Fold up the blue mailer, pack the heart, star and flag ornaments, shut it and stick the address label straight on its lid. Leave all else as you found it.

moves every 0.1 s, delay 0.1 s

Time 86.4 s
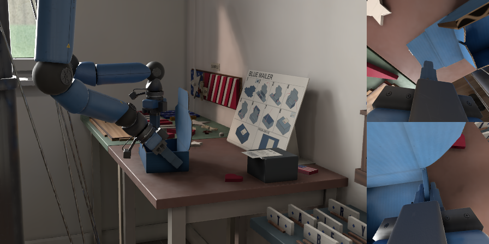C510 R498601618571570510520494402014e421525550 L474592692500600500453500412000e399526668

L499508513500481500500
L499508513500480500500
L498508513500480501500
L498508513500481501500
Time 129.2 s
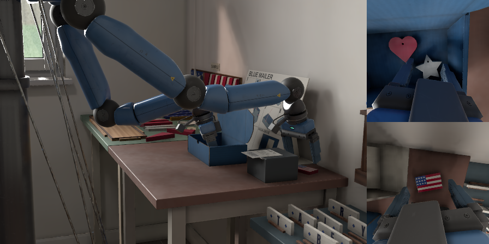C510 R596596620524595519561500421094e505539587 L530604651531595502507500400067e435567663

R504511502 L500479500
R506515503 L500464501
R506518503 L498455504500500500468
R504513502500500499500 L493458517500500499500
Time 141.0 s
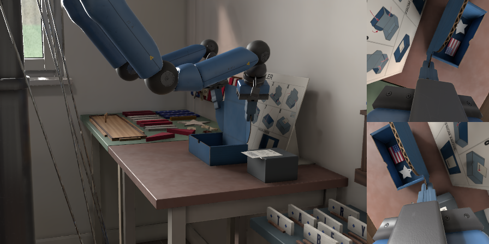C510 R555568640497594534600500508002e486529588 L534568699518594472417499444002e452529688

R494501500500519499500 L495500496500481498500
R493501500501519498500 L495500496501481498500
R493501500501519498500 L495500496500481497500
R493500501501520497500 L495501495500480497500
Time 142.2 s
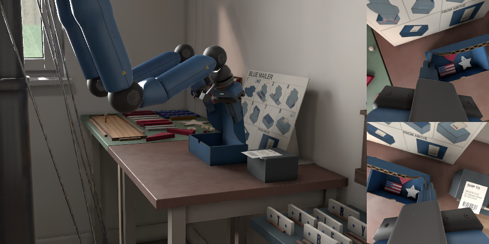C510 R546569641537588528569494428002e461542583 L528569693546589501490506401002e428542675

R493502502505518496500 L496503494499482493500
R493503502505518496500 L496503494499482493500
R494503503506518496500 L496503494498482492500
R494503503506517496500 L497503495498483492500
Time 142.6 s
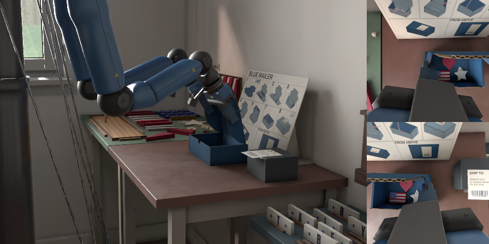C510 R543570642550583523547496412002e454544581 L526571690553584513518504402002e420545672

R494503502506515496500 L498503496498486493500
R495503501505512496500 L498503496499490493500
R494505500505507492500 L495505497502494490500
R492508497505502487500 L492508497504498487500
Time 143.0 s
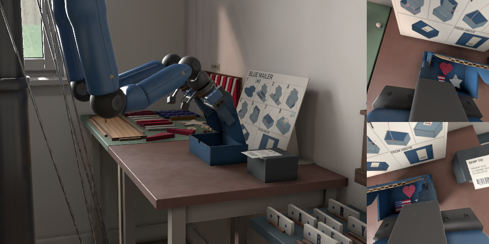C510 R541572643561577519528501404002e449545579 L525572688559578522536499407002e414546670

R490510496505500484500 L490510497506500483500
R489512496506500483500 L489511497506500482500
R490513496506500482500 L490512498507500482500
R492514496505500482500 L492513499507500482500
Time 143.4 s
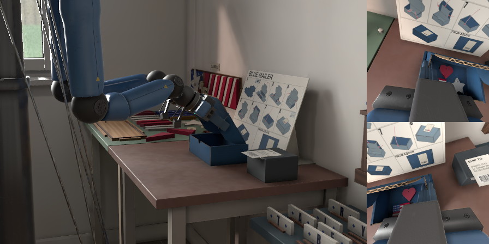C510 R536576642578558524528503404002e439547569 L521576687576558528536497407002e398547669

R494513496504499483500 L493512500507500483500
R495513496503499484500 L494512500507501485500
R496512496502499486500 L495510501507501487500
R497510497501498489500 L496508501506502490500
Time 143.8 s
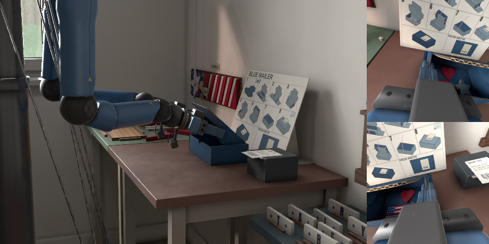C510 R534581640589535529531501405002e433546562 L518582686588535531533499406002e388546669

R498508497500498490500 L498507501506502492500
R499507498500499492500 L499506500504501493500
L499503500502501496500
hold
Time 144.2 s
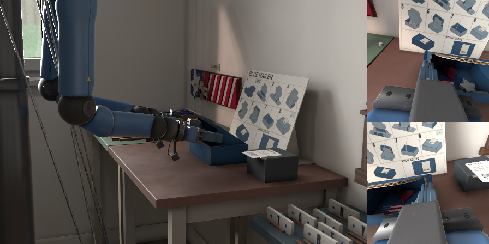C510 R533584640592522532533497406002e432546561 L517585686593523530531503405002e387545669

hold
hold
hold
R499500495498498501518
R497499491495496502500
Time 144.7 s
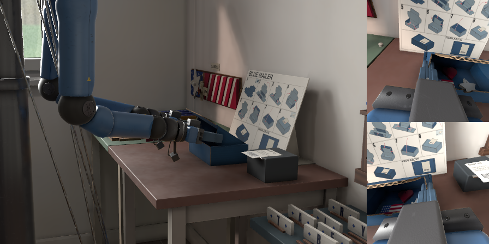C510 R533584640592522533534497406002e432546561 L517585686593522530530503405002e387545669

R494497485492494504500
R491497479490492506500
R490496478490491507500 L500500505501497500500
R491496478489491506500
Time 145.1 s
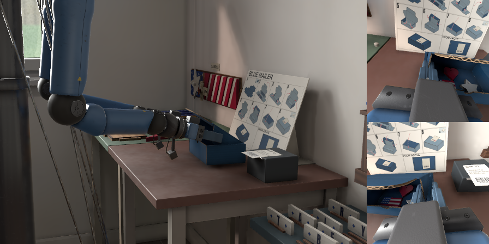C510 R530583635587530539544490411024e427545556 L517584684594522525526501403003e386545669

R492498475489492505500
R493499474488493505500 L498501515
R500500501500501500500 L500500501500500500500
R500501503502502499500 L500500503
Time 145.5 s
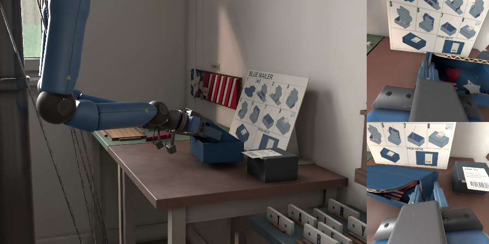C510 R528580631580539546554485417026e421544553 L518584680595522521521499402003e386545669

R499498501501500499507
hold
hold
hold
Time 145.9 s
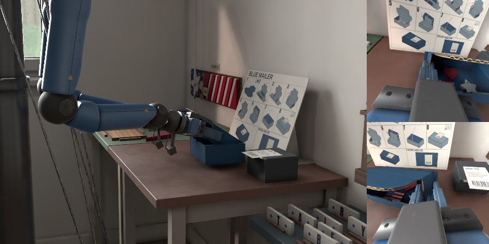C510 R528581632581537545553487416028e422544554 L518584681595523522522499403002e386545669

L500500499500500500500
R500499501500500500491 L500500500
R495497498
R488494493500500500495
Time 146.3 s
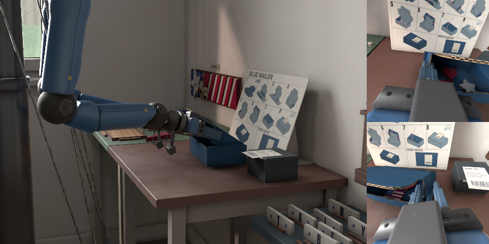C510 R528580632581537545553486416028e421544553 L518584681595523522523500403002e386545669

R486494488497498501500 L499499502500499500500
R488495483492495503500 L499500508501496500500
R494499481489493505500 L499501514503492500500
R501503480486492505500 L499502522504489501500
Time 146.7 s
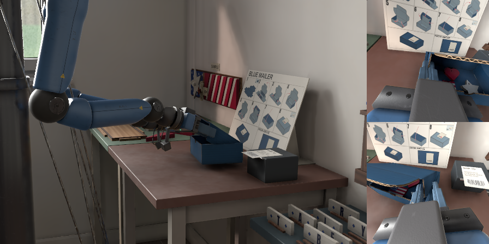C510 R523578628577541548558484420029e417543550 L518584679596522519519498402003e386545669

R505504480484491505500 L499502528505487501500
R500500500500500500500 L500500500500500500500
hold
R496497496501503499507
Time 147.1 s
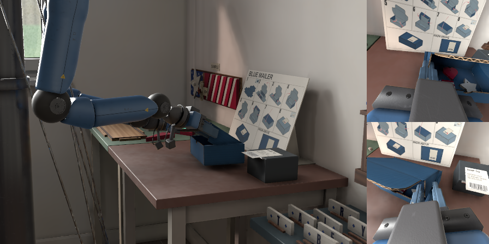C510 R524578629573545552564484425023e417543553 L518584677596522516517498401002e385545669

R500499497498501500500
hold
hold
R500501501500500500524
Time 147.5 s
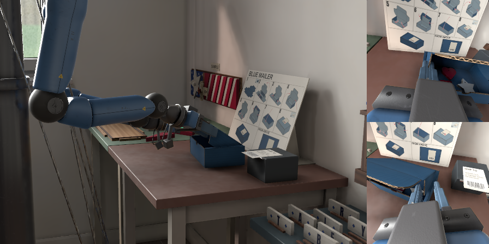C510 R524578628574546550563482424031e416543552 L518584679595522520520500402002e386545669

hold
L500499500
hold
hold
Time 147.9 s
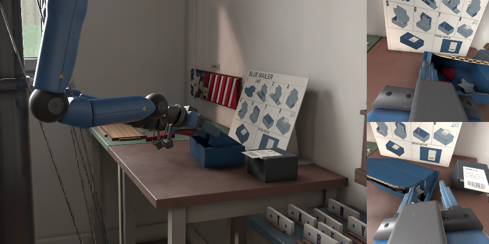C510 R524578628574545550563482424055e416543552 L518584679595522520520500402002e386545669

hold
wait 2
R489492492
R479486486 L500499501
R484490489 L499499503500499500500
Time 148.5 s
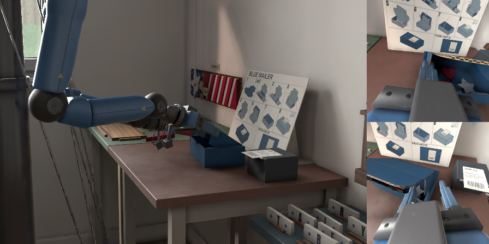C510 R522577627574546550563482424055e415542551 L518584679595523520520500402002e386545669

L499499507500497500500
R500499500 L500500513501495500500
L501501517502493500500
L500502514501494500500
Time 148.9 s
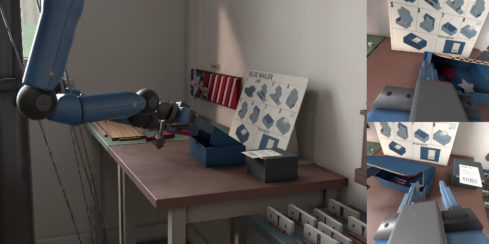C510 R518574624574545550563482424055e411541548 L517584682594523524524501403002e386545669

L500501509500496500500
hold
L500499501
hold
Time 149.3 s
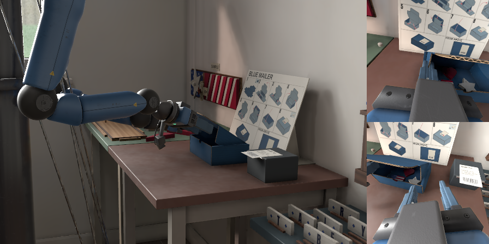C510 R518574624574545550563482424055e411541548 L518585686593523530530502405002e387545669

hold
R508503497495498501500
R515507494491495503500
R519508493488492504500
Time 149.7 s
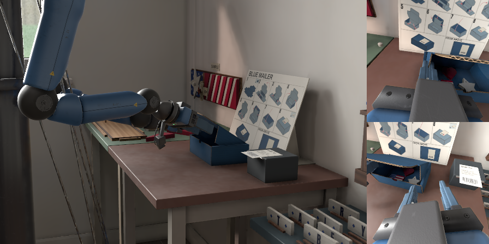C510 R519575623573547550564481425055e411541549 L518584686593523530530502405002e387545669

R521508494486489505500
R519507497486488506500
R517507501486488507500
R515506503486488507500
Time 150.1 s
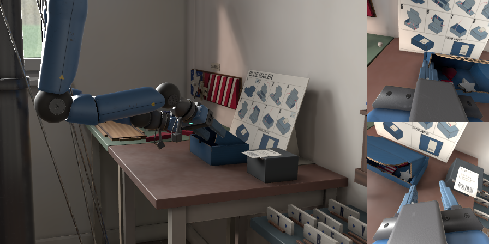C510 R528578621561562549575473440055e419545559 L518585686593523530530502405002e387545669

R513505504486488507500
R512505504487488507500
R511505505487487506525
R510504505487487506500
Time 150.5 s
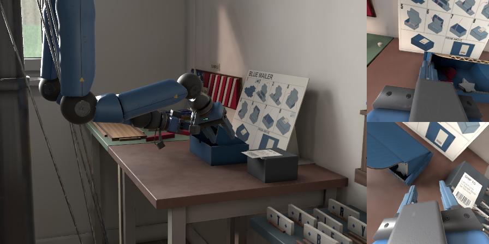C510 R534581623545577545588471462055e435547566 L518585686593523530530502405002e387545669

R508504505487488507500
R507504506487488507500
R507504506486487507500
R507503506486487507500
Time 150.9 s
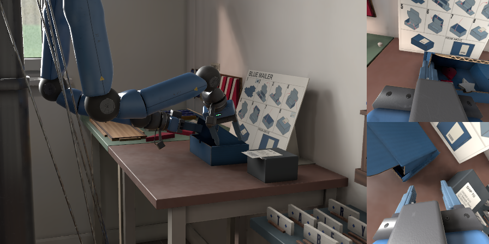C510 R538583625529589536596474485068e449546572 L518585686593523530530502405002e387545669

R506503506487488507500
R506503506487488507500
R505503506487487506500
R505503506487487506500
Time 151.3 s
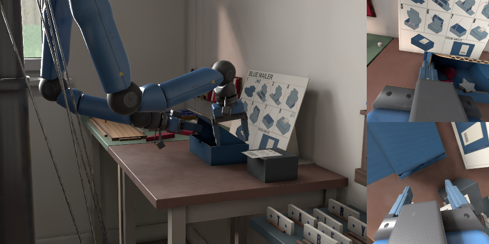C510 R541584628514597521598484509080e463542580 L518585686593523530530502405002e387545669

R505503506488488507500
R505502505489490506500
R504502504491492504500
hold
